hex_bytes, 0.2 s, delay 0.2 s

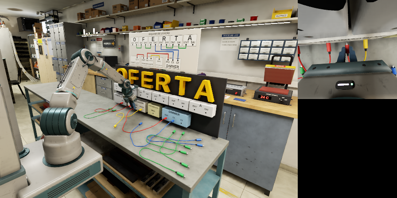R -114 448 1227, 26 92 29, 74 0 -67, 11. Base. Camera 1363, 1 29 96, 100 -2 0

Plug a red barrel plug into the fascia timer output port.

86880182A800800800FFF800800800
